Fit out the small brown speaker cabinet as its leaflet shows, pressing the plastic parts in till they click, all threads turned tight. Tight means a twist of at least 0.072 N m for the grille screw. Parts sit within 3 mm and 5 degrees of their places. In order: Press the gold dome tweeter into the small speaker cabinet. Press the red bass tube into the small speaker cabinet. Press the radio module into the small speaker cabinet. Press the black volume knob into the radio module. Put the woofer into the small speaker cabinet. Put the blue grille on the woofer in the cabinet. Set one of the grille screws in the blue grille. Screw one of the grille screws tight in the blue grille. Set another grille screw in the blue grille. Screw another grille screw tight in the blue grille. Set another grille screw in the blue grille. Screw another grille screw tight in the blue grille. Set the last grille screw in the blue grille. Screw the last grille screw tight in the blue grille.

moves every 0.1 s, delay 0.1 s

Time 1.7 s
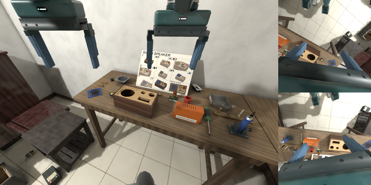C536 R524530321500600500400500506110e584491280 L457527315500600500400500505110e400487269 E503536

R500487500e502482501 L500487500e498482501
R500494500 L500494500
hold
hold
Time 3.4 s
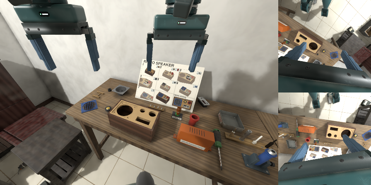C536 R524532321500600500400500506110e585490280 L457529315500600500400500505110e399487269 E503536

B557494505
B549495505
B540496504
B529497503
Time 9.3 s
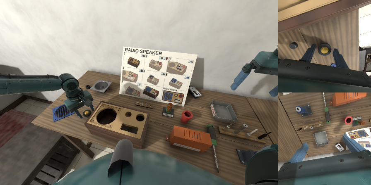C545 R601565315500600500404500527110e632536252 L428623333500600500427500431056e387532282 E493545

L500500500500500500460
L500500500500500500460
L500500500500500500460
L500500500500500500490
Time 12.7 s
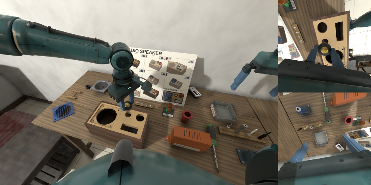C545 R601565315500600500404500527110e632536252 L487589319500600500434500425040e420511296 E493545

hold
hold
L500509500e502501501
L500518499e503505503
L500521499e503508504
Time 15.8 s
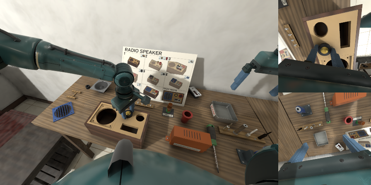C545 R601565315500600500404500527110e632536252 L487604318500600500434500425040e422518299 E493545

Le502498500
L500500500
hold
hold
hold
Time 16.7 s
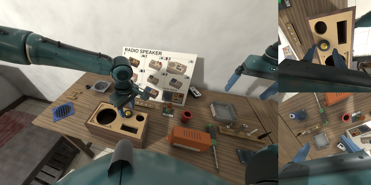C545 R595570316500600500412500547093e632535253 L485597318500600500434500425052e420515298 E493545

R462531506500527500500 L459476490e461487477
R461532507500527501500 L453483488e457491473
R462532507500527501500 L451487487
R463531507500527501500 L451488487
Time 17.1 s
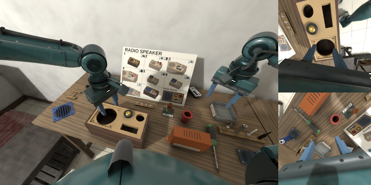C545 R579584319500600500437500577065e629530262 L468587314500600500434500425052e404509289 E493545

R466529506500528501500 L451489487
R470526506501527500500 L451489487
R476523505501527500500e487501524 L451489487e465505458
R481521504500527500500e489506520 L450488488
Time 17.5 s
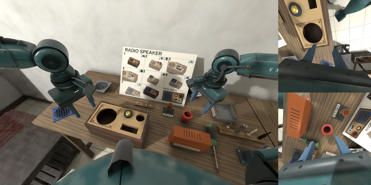C545 R565596322501600500472500596065e623525275 L447582308500600500434500425052e386510273 E493545

R488517502500527501500e492506513 L451488488
R493514501500526501500 L451488487
R497508501500517500500 L451488487
L451488487
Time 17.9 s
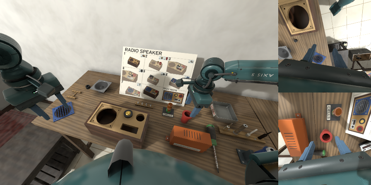C545 R561603323500600499510501600065e620527282 L426577303501600500434501425052e372515254 E493545

L450488488
R500500500 L450488488
L451488488
L452489488
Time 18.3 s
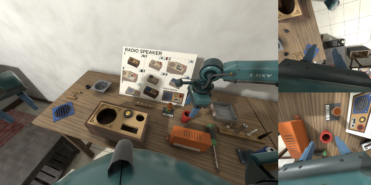C545 R561603323500600500512500599065e619527282 L405572297501600500434501425052e366526236 E493545

L455489489
L460490490
L466492492
L473493494
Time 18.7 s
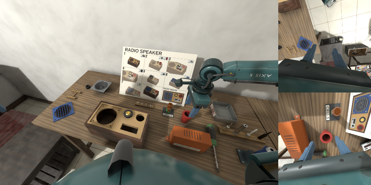C545 R561603323500600500511500599065e619527282 L387568292501600500433501425052e364535225 E493545

L485496497
L495498499
hold
hold
R504509501
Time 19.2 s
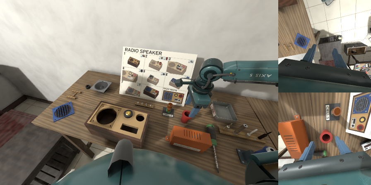C545 R561603323500600500511500599065e619527282 L381566291500600500434500425052e364537223 E493545

R507518503
R506523503
R501521501
R500517500501500500500
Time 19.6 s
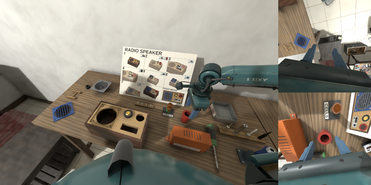C545 R563609324500600499511501599065e619529283 L381566291500600500434500425052e364537223 E493545

R500513500
hold
R500502500
R500500500
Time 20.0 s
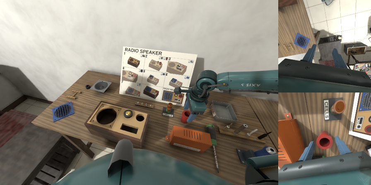C545 R563615324500600500511500599065e619531284 L381566291500600500434500425052e364537223 E493545

R500500500500500500460
R500500500500500500460
R500500500500500500460
R500500500500500500460
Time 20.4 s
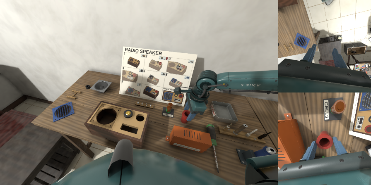C545 R563615324500600500511500599049e619531284 L381566291500600500434500425052e364537223 E493545

R500500500500500500490
R500500500500500500490
R500500500500500500490
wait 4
R500485500500501500500
R500469500500503500500
R498455500500508500500e503485492
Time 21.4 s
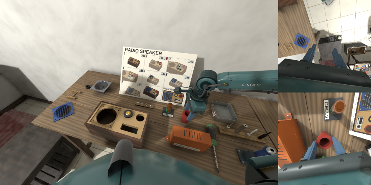C545 R563613324500600500512500599048e619531283 L381566291500600500434500425052e364537223 E493545

R495451499499512500500e501481494
R483451497499514500500
R470459494500514500500
R458473492500514500500
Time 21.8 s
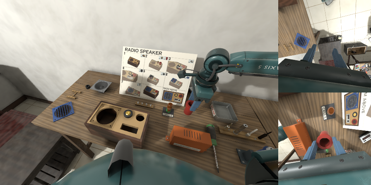C545 R559592323500600500527500596048e619524281 L381566291500600500434500425052e364537223 E493545

R450485491500514500500
R446493490499514500500
R445495490500514500500e458481531
R445495490500515501500e455481528
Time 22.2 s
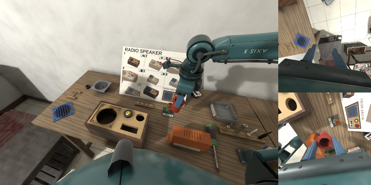C545 R539584320501600500546500589048e607516293 L381566291500600500434500425052e364537223 E493545

R446494491500515501500
R449496491500514501500
R454497492500514500500
R461499493500515500500 L500500500
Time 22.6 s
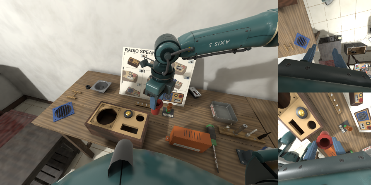C545 R516582316500600500564500577048e588510304 L381567291500600500434500425052e364537223 E493545

R468502494500515500500
R478507496500514501500
R488510498500513501500e486500503
R496508500500508500500e493499501
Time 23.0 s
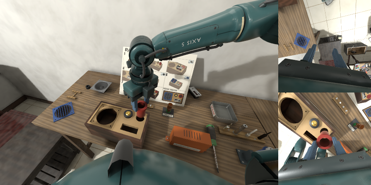C545 R502583314500600500579500561048e574508309 L381567291500600500434500425052e364537223 E493545

R499502500500503500500
hold
hold
hold
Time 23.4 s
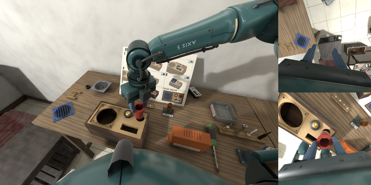C545 R501585314500600500584500555048e572508309 L381567291500600500434500425052e364537223 E493545

R503507501
R505514502
R504516502
R502512501
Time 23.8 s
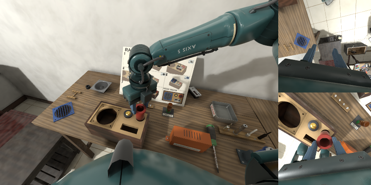C545 R502589315500600500584500555048e572509309 L381567291500600500434500425052e364537223 E493545

R500507500501500499500
hold
hold
hold
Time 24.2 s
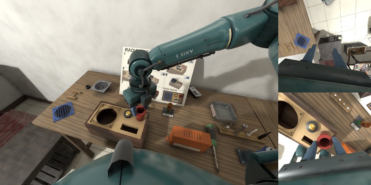C545 R502591315501600501584499555048e572511310 L381567291500600500434500425052e364537223 E493545

R500507500
R500515500
R500518500
R500518500
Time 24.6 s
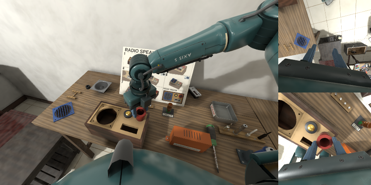C545 R502595315501600501584499555048e571512311 L381567291500600500434500425052e364537223 E493545

R500518500
R500517500
R500514500
R500511500
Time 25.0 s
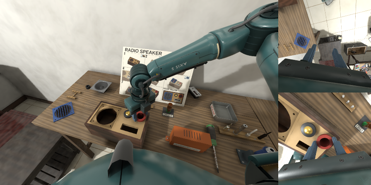C545 R502603315501600501584499555048e570516312 L381567291500600500434500425052e364537223 E493545

R500510500
R500512500500501500500
R500515500
R500518500
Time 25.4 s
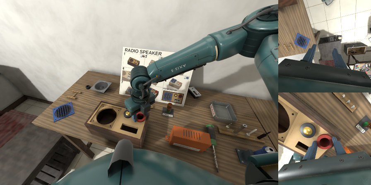C545 R502604315500600501584499555048e569517313 L381567291500600500434500425052e364537224 E493545

R500518500499500500500
hold
hold
hold
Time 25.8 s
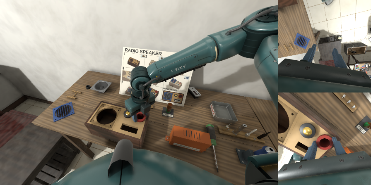C545 R502604316500600501583499555048e569518314 L381567291500600500434500425052e364537224 E493545

R500512499
R500507499
R500503499e497496499
R500499499e498496499
hold
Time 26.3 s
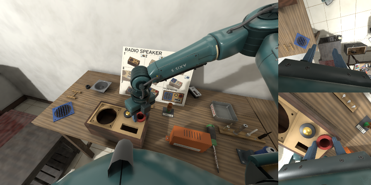C545 R502604315500600501584499555048e569516313 L381566291500600500434500425052e364536223 E493545

hold
R500498500
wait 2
R500499500500500500512
R500500500
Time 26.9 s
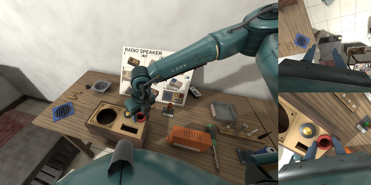C545 R502604315500600501584499555048e569517313 L381566291500600500434500425052e364537223 E493545

hold
hold
hold
hold
R502486501
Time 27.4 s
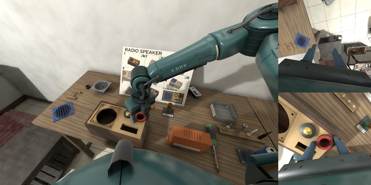C545 R502604315500600501584499555060e569517313 L381566291500600500434500425052e364537223 E493545

R505472503500501500493
R516464511500502500500
R527465518500502500500
R536470524500503500500
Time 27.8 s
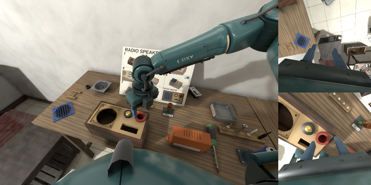C545 R506594317500600501584499554060e575512310 L381567291500600500434500425052e364537223 E493545

R540475527500503499500
R542477529500503499500e533495483
R542478529500503500500e530496482
R542478528500503500500
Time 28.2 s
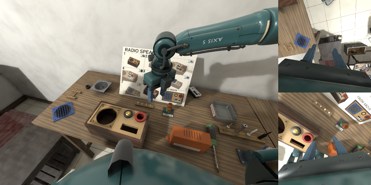C545 R522582327500600501587499550053e590510303 L381567291500600500434500425052e364537223 E493545

R543479528500503499500
R542478528500502499500
R542478529500502500500
R542478529500503500500
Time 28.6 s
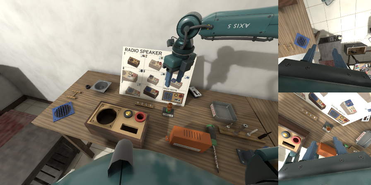C545 R540573339500600500589500547053e601510296 L381566291500600500434500425052e364537223 E493545

R542479528500503499500
R542478529501503499500e505497494
R542478529501503500500e502496496
R542478528500503500500
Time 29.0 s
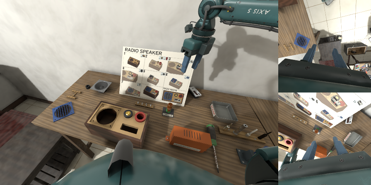C545 R559563351500600500590500543053e605510292 L381566291500600500434500425052e364537223 E493545

R542479528500503499500
R542480529501503499500
R541484529501503499500
R539500527500503500500
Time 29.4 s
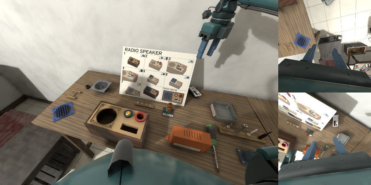C545 R577554362500600500592500539053e604509293 L381566291500600500434500425052e364537223 E493545

R533520522500503500500
R521540514500503499500
R508551506501503499500
R501556501501503500500e509517501
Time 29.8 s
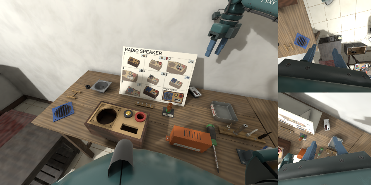C545 R591561371500600500594500535053e601514298 L381566291500600500434500425052e364537223 E493545

R500556500500503500500e506518501
R500555500500503500500e504520503
R499555500500503500500
R500550500500503500500
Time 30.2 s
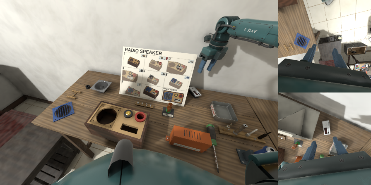C545 R591584372500600500595500531053e604523299 L381566291500600500434500425052e364537223 E493545

R500545500500503500500
R500537500500503500500
R500530500500503501500
R500526500499503500500
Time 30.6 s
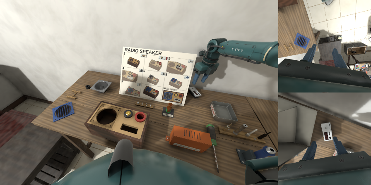C545 R592603372500600501596500526053e604530300 L381566291500600500434500425052e364537223 E493545

R499518501499503499500
R500509500
hold
hold
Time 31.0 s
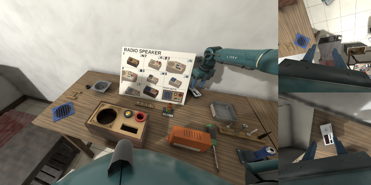C545 R592611372500600501597500523053e603534301 L381566291500600500434500425052e364537223 E493545

hold
hold
R505507503
R510515505
R510523503498500501500
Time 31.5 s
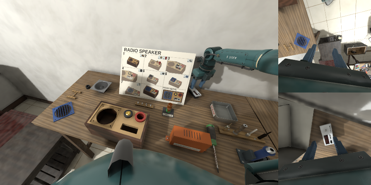C545 R592612373501600502597499523053e603534302 L382566291500600500434500425052e364537224 E493545

R507528501
R503525500
R502519499
R501511498
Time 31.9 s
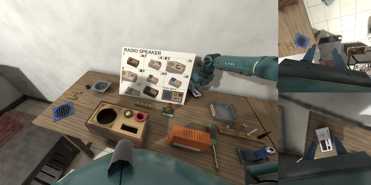C545 R594619374501600507597498524053e603538301 L381567291500600500434500425052e364537223 E493545

R501507498492500501460
R500504499492500501460
R500503498492500500460
R501502498492500500460
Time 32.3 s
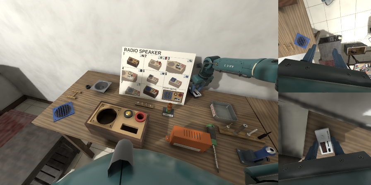C545 R594622374500600507597498524040e603539301 L381566291500600500434500425052e364537223 E493545

hold
hold
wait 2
R500487499492498500500
R500470499492494500500
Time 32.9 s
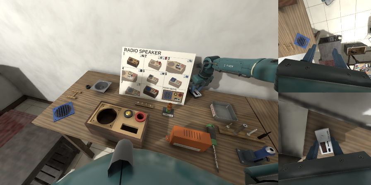C545 R595622374501600507597498524039e603539301 L381566291500600500434500425052e364537224 E493545

R499451504496484500500
R499438506497475500500e497473500
R499437504497471500500
R499441501497471500500
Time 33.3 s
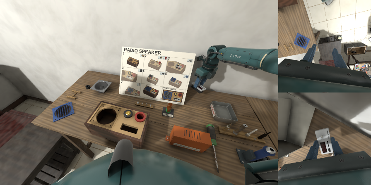C545 R595606373500600502590499544039e604532300 L381566291500600500434500425052e364537223 E493545

R500443500499471500500
R500444500500470500500
R500444500500470500500
R499444500500471500500
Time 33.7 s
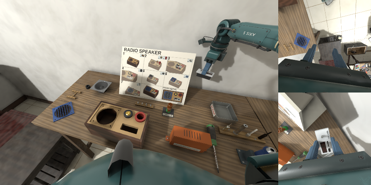C545 R595581373500600500563500578039e603523299 L381566291500600500434500425052e364537223 E493545

R499446500500471500500
R498446498500471500500
R488453492500471500500
R477462484500471500500e501480491
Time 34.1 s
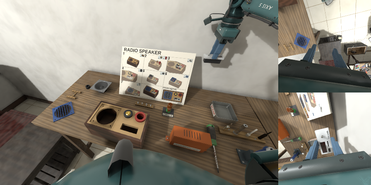C545 R594558373500600500525500597039e600515299 L381566291500600500434500425052e364537223 E493545

R466480476500471500500
R460497470500471500500
R457509468500471500500
R456511469500471500500
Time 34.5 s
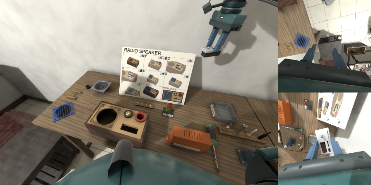C545 R581548363500600500482500598039e603510294 L381567291500600500434500425052e364537223 E493545

R456512468499471500500
R456512468499471501500e502500498
R456513469499471501500e499499500
R457512469500471501500e496499503
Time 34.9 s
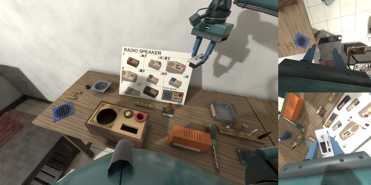C545 R562553350501600500442500581039e606511292 L381567291500600500434500425052e364537223 E493545

R456512468500471501500
R456512468499471501500
R457512469499472500500
R456512469500471500500
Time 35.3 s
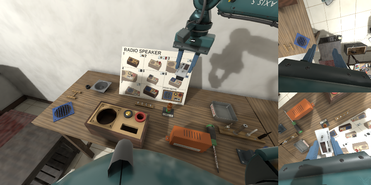C545 R543558337500600500413500549039e603510294 L381566291500600500434500425052e364537223 E493545

R456511469500471500500e478496514
R457511468499471501500e476495514
R457511469499471501500e473497515
R457512469500471501500e468499516
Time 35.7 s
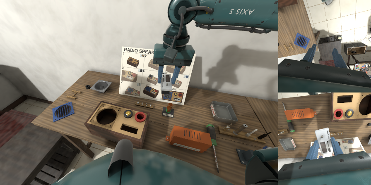C545 R524563324500600500400500508039e595509300 L381566291500600500434500425052e364537223 E493545

R457512469500472500500e465499516
R457512469500471500500e461500516
R459516470500471501500e460504515
R462522473499471501500e461508513
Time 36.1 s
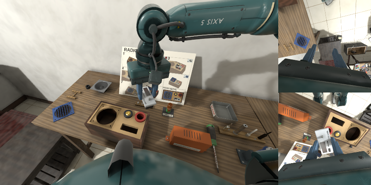C545 R505568312501600500406501466039e579509307 L381566291500600500434500425052e364537223 E493545

R471530479499471501500
R480536486500471500500
R490536493500472501500
R497532497500472501500
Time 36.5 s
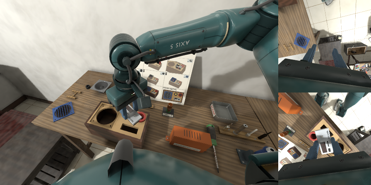C545 R492580303500600500429500429039e565514313 L381567291500600500434500425052e364537223 E493545

R500525499500472501500
R500518500500473500500
R500509500500483500500
R500503500
